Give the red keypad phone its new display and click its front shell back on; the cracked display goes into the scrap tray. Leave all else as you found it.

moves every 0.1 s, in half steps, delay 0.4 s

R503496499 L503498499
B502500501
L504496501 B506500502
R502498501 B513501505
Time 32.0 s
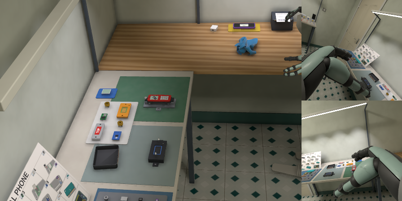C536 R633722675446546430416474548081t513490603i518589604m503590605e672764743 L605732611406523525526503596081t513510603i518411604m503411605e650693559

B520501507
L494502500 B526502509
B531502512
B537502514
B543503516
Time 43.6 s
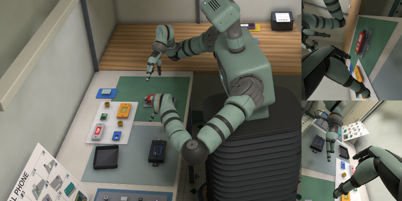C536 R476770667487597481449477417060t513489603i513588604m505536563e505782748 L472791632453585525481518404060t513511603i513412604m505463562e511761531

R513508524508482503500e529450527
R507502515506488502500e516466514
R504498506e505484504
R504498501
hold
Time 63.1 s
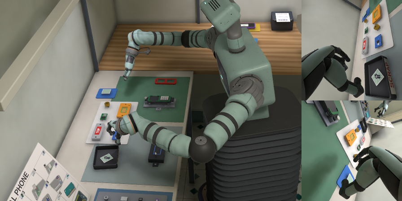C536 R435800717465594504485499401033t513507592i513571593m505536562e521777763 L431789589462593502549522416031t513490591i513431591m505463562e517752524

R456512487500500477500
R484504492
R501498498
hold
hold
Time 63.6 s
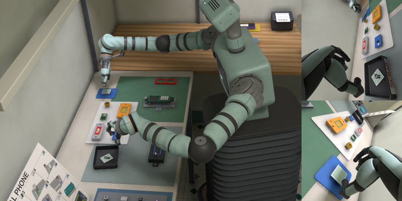C536 R412804712492600500484499401033t513507592i513571593m505536562e491769740 L431789589462593502549522415031t513490591i513431591m505463562e517752524

hold
hold
hold
R502514501
R501530503
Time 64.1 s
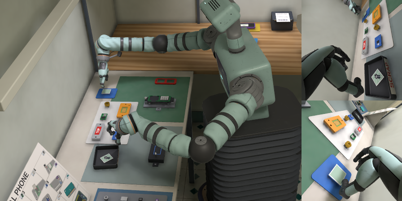C536 R411805712495600501484500401033t513507592i513571593m505536562e487766735 L432789589462593502549522415031t513490591i513431591m505463562e517752524

R501538503
R502540501
R503532499502498501500
R504520499
R504510499
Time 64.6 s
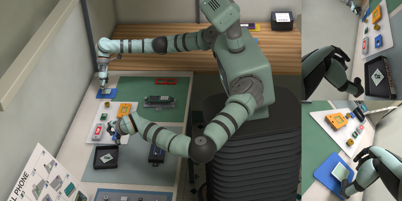C536 R411810712495600501484500401033t513507592i513571593m505536562e487767734 L432789589462593502549522415031t513490591i513431591m505463562e517752524

R504506499
hold
hold
hold
hold
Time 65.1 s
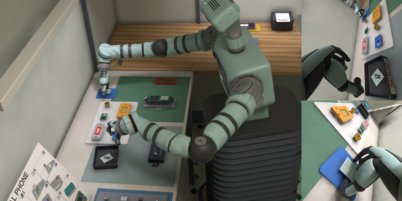C536 R411817712495600501485500401033t513507592i513571593m505536562e486769731 L431789589462593502549522415031t513490591i513431591m505463562e517752524

hold
hold
R504494499
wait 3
R504498499500502500500t500506498i500495498
R504498501498502499500
hold
R504496499t501505500i501495500
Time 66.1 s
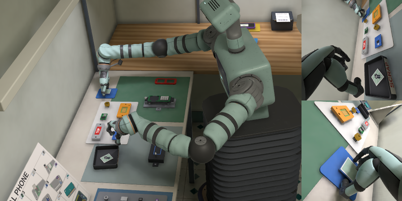C536 R411817712495600501485500401033t513507592i513571593m505536562e486770731 L431789589462593502549522415031t513490591i513431591m505463562e517752524

Rt501504500i501495500
Ri501495500
Rt500498500i500499500
Rt500500499i500498499m500500499
R504494499t500502499i500497499m500500497
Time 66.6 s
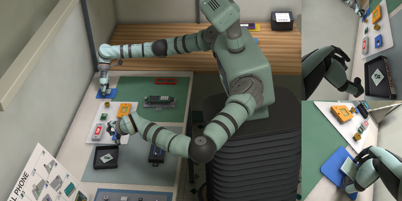C536 R411818712495600500484500401023t513514591i513564591m505536562e486770731 L431789589462593502549522415031t513490591i513431591m505463562e517752524

R504492499t500504499i500496499
R504488499t500504500m500500497
R504482499m500500497
R504476499
R504472499t500504499i500496499m500500497
R503466497
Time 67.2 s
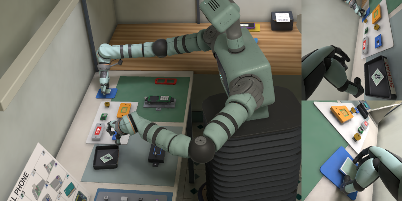C536 R411817712495600500484500401021t514515590i514562591m505536560e486770731 L431789589462593502549522415031t513490591i513431591m505463562e517752524

R503466497t500504499
R504478499m500501499
hold
R504496501m500501499
hold
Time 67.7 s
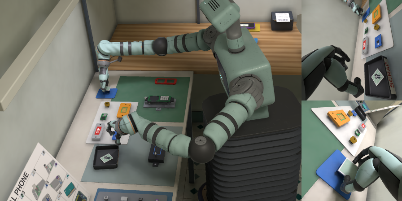C536 R411811712495600500484500401021t513516591i514561591m505536556e487768733 L431789589462593502549522415031t513490591i513431591m505463562e517752524

R507494498501500503500
R520480492502500513500
R538464484501500526500
R559454476499500532500
R576452470499500534500
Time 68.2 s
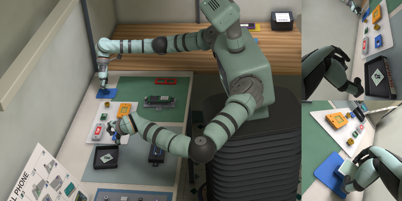C536 R411809712495600500484500401021t513516591i514561591m505538554e487767733 L431789589462593502549522415031t513490591i513431591m505463562e517752524

R584464466497500533500
R588478461496498530500
R589488459495496526500
R588494461494498517500
R586496460494498500500
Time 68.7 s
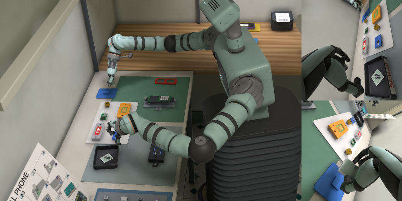C536 R422800707472596503484498401021t513516591i514561591m505538554e503775750 L432789589462593502549522415031t513490591i513431591m505463562e517752524

R584498460495498483500
R582502461497498471500
R580506460497498465500
R577518461499498461500
R573528466503498463500
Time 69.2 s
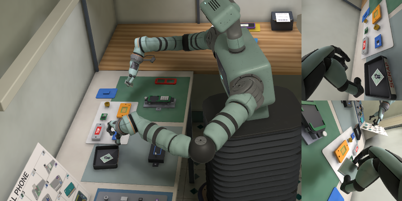C536 R445797696455589499486492401021t513516591i514561591m505538554e521781761 L432789589462593502549522415031t513490591i513431591m505463562e517752524

R559532472504500463500
R541528479506500466500
R524514487503500480500
R510502497
hold
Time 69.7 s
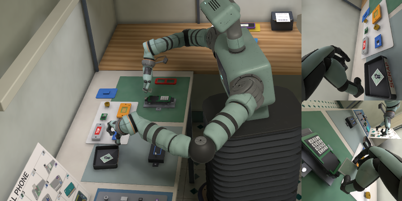C536 R467802685484599498485495401021t513516591i514561591m505538554e521775763 L431789589462593502549522415031t513490591i513431591m505463562e517752524

hold
hold
hold
hold
R500498500
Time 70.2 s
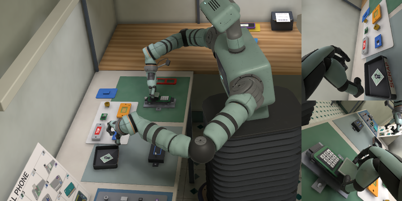C536 R473806682500600500484500401021t513516591i514561591m505538554e518775762 L431789589462593502549522415031t513490591i513431591m505463562e517752524

R500500500
R501500498
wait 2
R502496501
hold
R500502500506500500500
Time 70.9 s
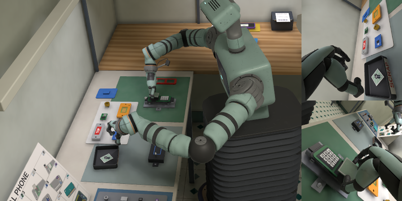C536 R472807682500600500484500401021t513516591i514561591m505538554e518775762 L431789589462593502549522415031t513490591i513431591m505463562e517752524

R499506497511500500500t501504498i500496500
R499510497513500500500e480504484
R499510497513500500500
R501508498509500499500
R503506499
R502502501
R502500501
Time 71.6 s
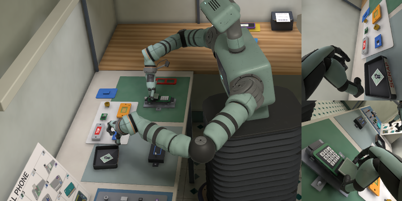C536 R472808682500600507484507401021t514516591i514562592m505538554e515775760 L431789589462593502549522415031t513490591i513431591m505463562e517752524

R504500501
R505500504
R507498505
R508498503499500496500
R504498501502500488500
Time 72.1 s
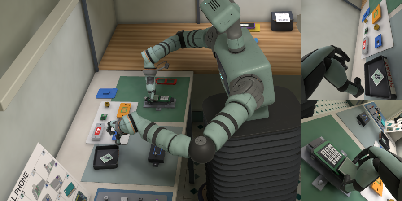C536 R471810682501599511484511402021t514516590i514562592m505538554e514775759 L431789589462593502549522415031t513490591i513431591m505463562e517752524

R502498501506500483500
R503498499504500489500
hold
hold
hold
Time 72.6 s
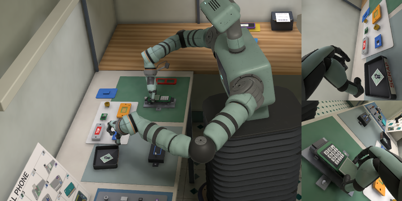C536 R473811683505599511485512402021t514516590i514562592m505538554e514775760 L432789589462593502549522415031t513490591i513431591m505463562e517752524

hold
Rt500503499i501496499
Rt500501500i500499500
Rt500499500i500501500
Rt500498500
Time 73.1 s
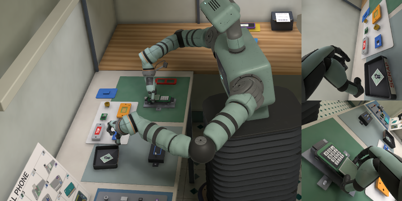C536 R473811683510599513485514402021t514516590i514562592m505538554e512774759 L432789589462593502549522415031t513490591i513431591m505463562e517752524

Rt500498500i500502500
Rt500497500i500503500
Rt498495500i499506499m500499502
Rm500499505
Rt499497500i499504499m500500505
Rm500500505
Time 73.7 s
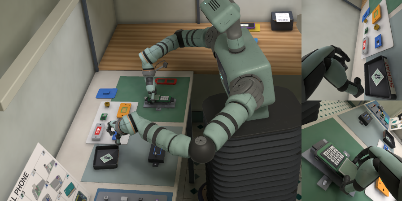C536 R473811683510599513485514402024t514514591i514564592m505538554e512774759 L431789589462593502549522415031t513490591i513431591m505463562e517752524

Rm500500504
Ri500499500
hold
R502494501
R502488501498500499500
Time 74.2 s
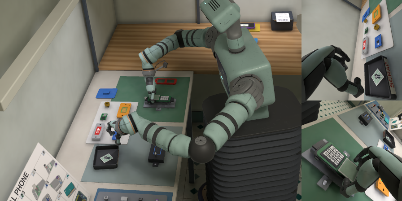C536 R473811683510599513485514402031t513510591i513570591m505537560e512774759 L431789589462593502549522415031t513490591i513431591m505463562e517752524

R502478501492500504500
R502468501488500511500
R502464501485498514500
R502466501483498513500
R502478501489500507500
hold
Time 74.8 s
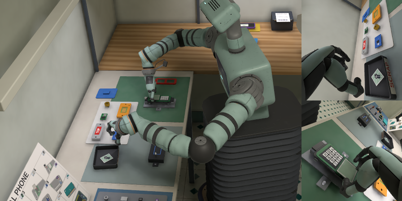C536 R473809683509599510485512402030t513510591i513569591m505537562e513773760 L431789589462593502549522415031t513490591i513431591m505463562e517752524

hold
hold
hold
R504514501
R504530501t500503500i500497500m500500499e511530493
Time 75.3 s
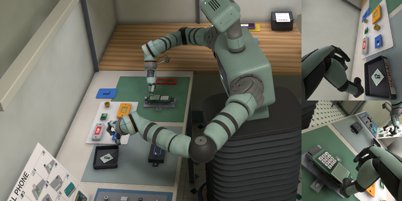C536 R473802683501600500485500401030t513510591i513569591m505537562e517772763 L432789589462593502549522415031t513490591i513431591m505463562e517752524

R504532499499498502500t501500500i500500501m500500501
R504528499t500503500i500497500m500500499
R504520499t501500500i500501500m500500501
R502512501
R502504501t500499500i500501500
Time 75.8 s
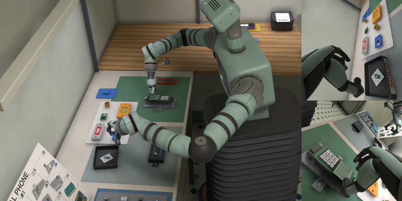C536 R473806683501600500485500401030t513510591i513568591m505537562e518775762 L432789589462593502549522415031t513490591i513431591m505463562e517752524

hold
hold
Rt500503500i500497500
Rt501505500i501495500
Rt501505500
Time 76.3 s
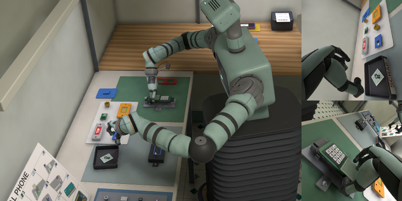C536 R473812683500600500486500401028t513511591i513568591m505537563e520779761 L431789589462593502549522415031t513490591i513431591m505463562e517752524

Ri501495500
Rt500502500i500495500
Rt500499500i500498500m500500499
Rt499502499i500497499m500500498
Rt500504499i501495498m500500497
Rt500505499
Rt501507499i501493499m500500497
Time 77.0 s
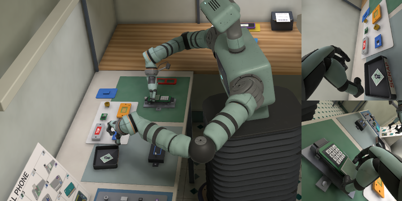C536 R473811683500600500486500401022t514515591i514562592m505537563e520779761 L431789589462593502549522415031t513490591i513431591m505463562e517752524

hold
Rm500500497
Ri501493498
Rm500500497
hold
R502496501
R502492501m500500498
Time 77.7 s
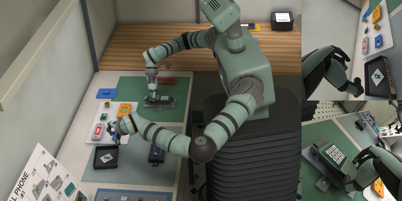C536 R473811683500600500486500401020t513516591i514561592m505537557e520779761 L431789589462593502549522415031t513490591i513431591m505463562e517752524

R502488501
R502486501
R502484501t500506498m500501499
R502482501
R503484499
R503488499
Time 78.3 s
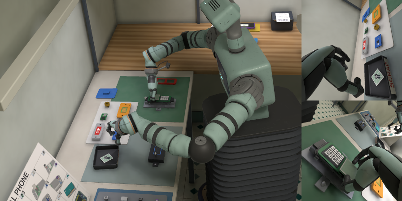C536 R473810683500600500486500401020t514516591i514561592m505537554e520778761 L431789589462593502549522415031t513490591i513431591m505463562e517752524

R502490501
R502492501
hold
hold
R500500500495500507500
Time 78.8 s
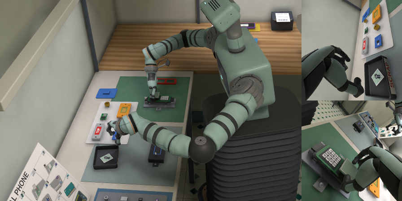C536 R473807683500600500486500401020t514517590i514561592m505538553e519776762 L431789589462593502549522415031t513490591i513431591m505463562e517752524

R499506497491500514500
R499510497487502519500
R498510499484502520500
R500510500488500515500
R500508500495500507500
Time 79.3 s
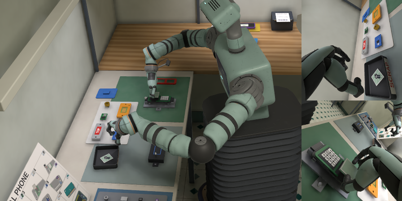C536 R473807683496600497486497401020t514517590i514561592m505538553e520776762 L431789589462593502549522415031t513490591i513431591m505463562e517752524

R501504498
R503502499
R504500501
R505500504
R507498505
